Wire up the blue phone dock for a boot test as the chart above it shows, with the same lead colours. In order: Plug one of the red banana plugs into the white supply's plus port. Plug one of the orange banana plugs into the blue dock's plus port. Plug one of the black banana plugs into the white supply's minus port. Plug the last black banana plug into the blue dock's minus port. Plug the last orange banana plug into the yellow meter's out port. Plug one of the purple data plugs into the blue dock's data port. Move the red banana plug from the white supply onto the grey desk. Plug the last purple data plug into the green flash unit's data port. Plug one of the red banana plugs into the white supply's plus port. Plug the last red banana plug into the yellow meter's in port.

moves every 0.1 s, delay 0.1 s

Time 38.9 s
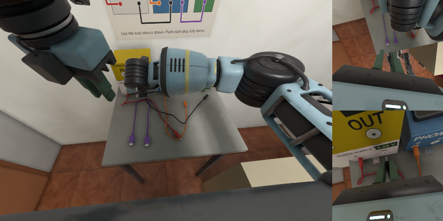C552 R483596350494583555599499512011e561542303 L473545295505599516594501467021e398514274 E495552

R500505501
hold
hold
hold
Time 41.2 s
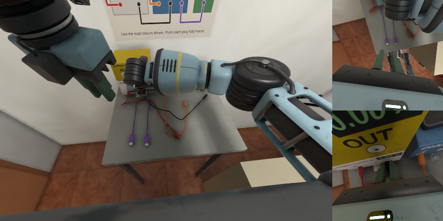C552 R481599357495583556599499510011e556544303 L473545295505598517594501467021e398514274 E495552

R499502517504500502500
hold
hold
R500501511503500501500
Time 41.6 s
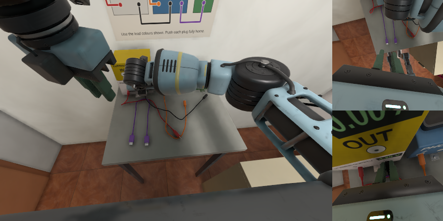C552 R481599358495583556599499510011e556544303 L473545295505598517594501467021e398514275 E495552

R500500506502500501500
R500500503501500501500
R500500501
R500500501
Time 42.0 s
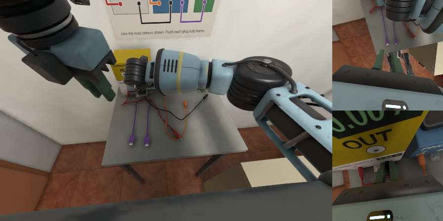C552 R481599357495583556599500510011e557543302 L473545295505599516594501467021e398514274 E495552

R500500501500500500510
hold
hold
hold
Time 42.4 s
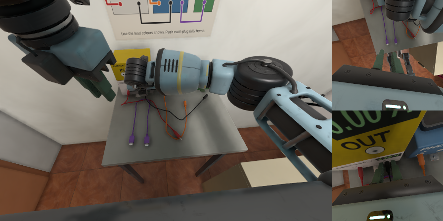C552 R481599357494583556599500510021e557543302 L473545295505599516594501467021e398514274 E495552

R500500500
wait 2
R509488496500501500500
R519476492500503500500
R533475492499509500500
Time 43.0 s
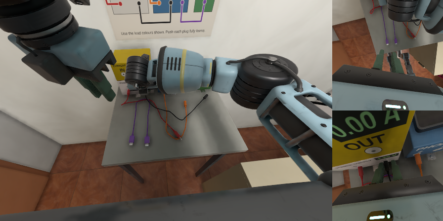C552 R484595355495582556600500509021e559542302 L473545295505599516594501467021e398514273 E495552

R545481494498515500500
R552487496497517500500
R555491497497517500500
R557496498498516500500
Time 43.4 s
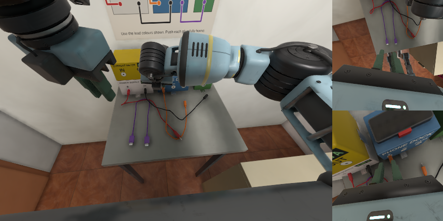C552 R503587353506584554599500488021e572537303 L473545295505599516594501467021e398514273 E495552

R557498499498515500500
R557501500498515501500
R556503500498515501500
R556506500497516500500
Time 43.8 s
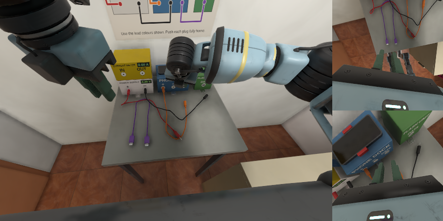C552 R528587353517585549594501466021e589536301 L473545295505599516594501467021e398514274 E495552

R554508500497517501500
R549511500498518501500
R541513500498517501500
R528512500498514501500
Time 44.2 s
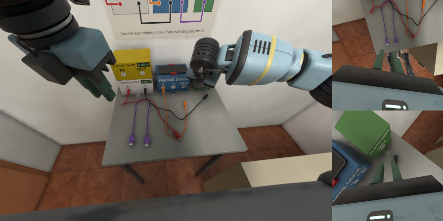C552 R550591353527587540582500443021e603538297 L473545295505599516594501467021e398514274 E495552

R515509500499511501500
R506507500499506500500
hold
R500502500
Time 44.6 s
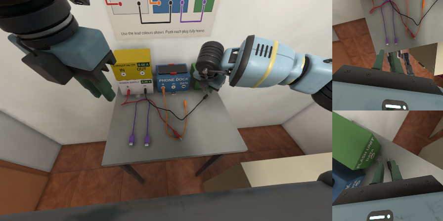C552 R556595353531588535574500433021e606540296 L473545295505599516594501467021e398514274 E495552

hold
hold
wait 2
R499507499
R499515498500499500500
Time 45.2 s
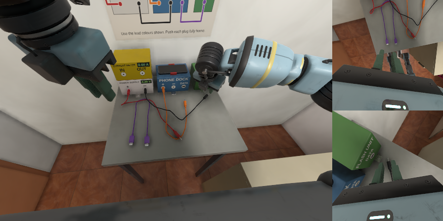C552 R556595353532588535574500433021e606540296 L473545295505599516594501467021e398514274 E495552

R499520499500498500500
R500519499
R500516499
R500511500
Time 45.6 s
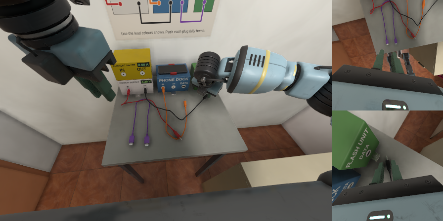C552 R556602352531588535575500434021e606544296 L473545295505599516594501467021e398514273 E495552

R500506500
R500502500
R500501500500500500479
hold
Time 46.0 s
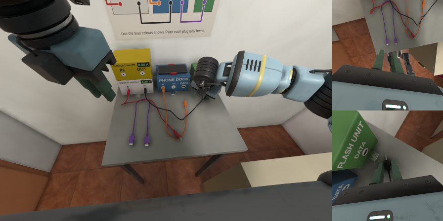C552 R556605352531588535575500434021e606545296 L473545295505599516594501467021e398514274 E495552

hold
hold
hold
hold
R496486500500497500500 L501500500501508499500
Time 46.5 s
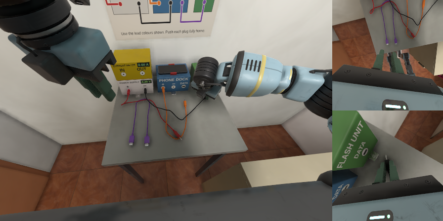C552 R556605352531588535575500434011e606545296 L473545295505599516594501467021e398514274 E495552

R491471500500494500500 L501500500502516499500
R483464499500488500500 L501500499502519499500
R475468499500483500500 L501499499502519499500
R468476499500481500500 L501500499502518499500
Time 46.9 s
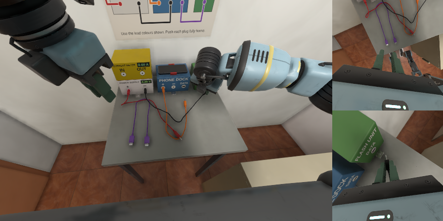C552 R552595352527588538581500442011e605541296 L474545295509598517586500450021e397516273 E495552

R462483499500481500500 L501500499501518498500
R459491499500481500500 L501500499501519498500
R459497499500481500500 L501500499502519498500
R461505500500481500500 L501500499502518498500
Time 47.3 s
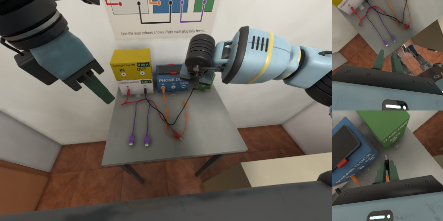C552 R536587351516588544595500467011e599537298 L474545294516597516569500428021e395520273 E495552

R464511501500481500500 L501500499501518498500
R470518503500481500500 L501500499501519499500
R476521504500482501500 L501500499501519498500e498505499
R485519504500486501500 L501500498501518498500
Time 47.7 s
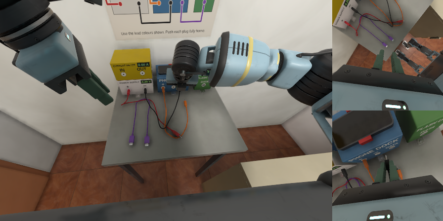C552 R521592352503588547600499496011e592539301 L474545294523596513546501411021e393524273 E495552

R493514503500492500500 L501500498500518498500
R498509502500497500500 L501500498500519498500
R500505501 L500499499500518498500
L500500499500510498500
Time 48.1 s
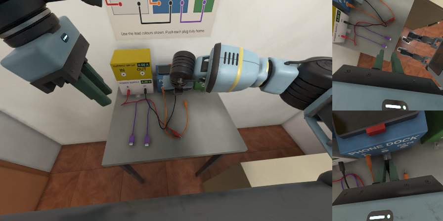C552 R516598353496588546600500510011e591543301 L475545293528596507523500403021e393527273 E495552

L500500500500503499500
R500500500
L500500500
hold
hold
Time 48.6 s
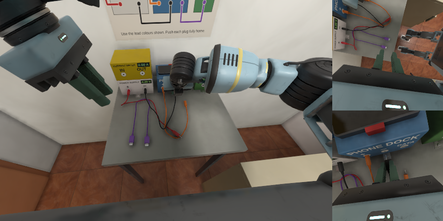C552 R517599353495588547600500509011e591543301 L475545293531595503510500401021e392529273 E495552

R500500504500499500500
R500500507
R499500507
R499500506
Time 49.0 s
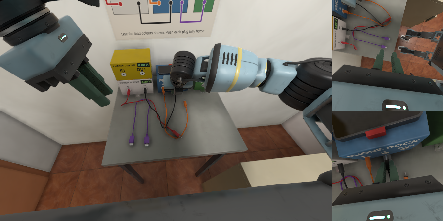C552 R516599355495588546599500510011e591543301 L475545293531595503511500401021e392529273 E495552

R499500507
R499500509
R499500512501500500500
R499501514
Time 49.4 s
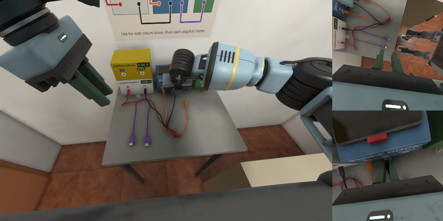C552 R516599358495589546599500510011e589543302 L475545293531595504511500401021e392529274 E495552

R499501513503500500500
hold
R499501512503500501500
hold
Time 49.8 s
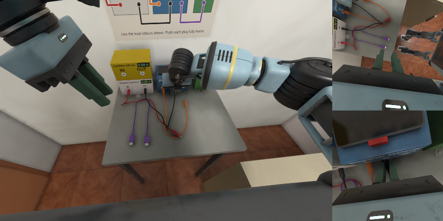C552 R516599359496589546599499510011e588543302 L475545293531595504511500401021e392529274 E495552

hold
hold
R499501514
R499502516504500501500
R498502518
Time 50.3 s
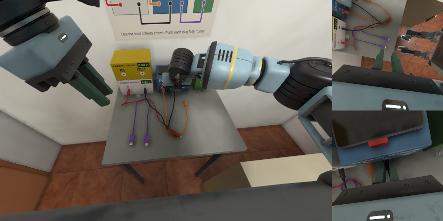C552 R516599359496589546599499510011e588544302 L475545293531595504511500401021e392529274 E495552

R498502519
R498502519
R499502517505499501500
hold
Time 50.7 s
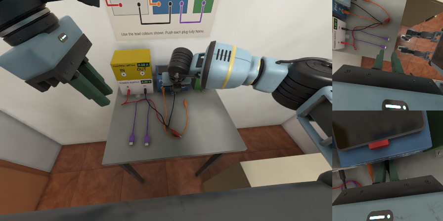C552 R516599360496589546600499510011e587544303 L475545293531595504511501401021e392529274 E495552

hold
R499501512503500501500
R500501506502500501500
R500500503
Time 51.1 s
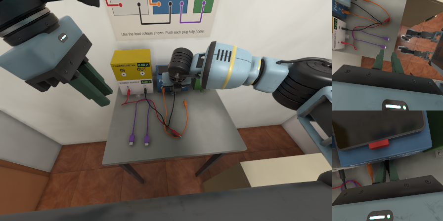C552 R516599360496589546599499510011e587544303 L475545293531595504511500401021e392529274 E495552

R500500501501500501500
hold
R500500501501500501510
hold
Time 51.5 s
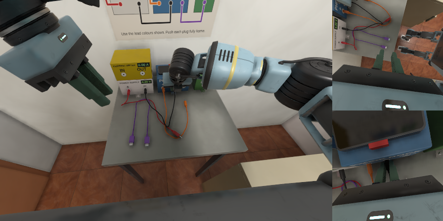C552 R516599359495589546599500510011e588543302 L475545293531595503511500401021e392529273 E495552

R500500500500500500500
hold
R499500500
hold
